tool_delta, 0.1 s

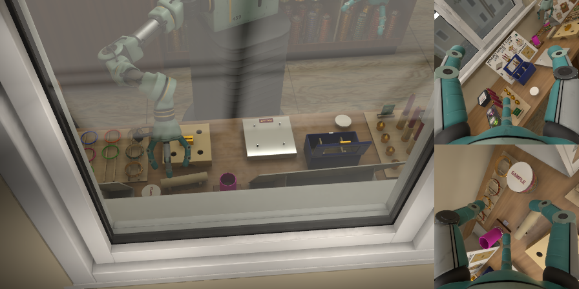R -167 1133 819, 5 85 -53, -8 53 84, 85, tips 0 -50 147, 44 26 147, -44 25 146. L 474 944 1295, -47 7 -88, -87 15 48, 142, tips 0 82 147, 71 -41 147, -71 -41 147. Base. Camera 1294, -2 78 62, 100 2 0

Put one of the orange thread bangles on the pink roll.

R559520501500507511499t500500500i500500500m500500500 L500500500500500500500 B500500500
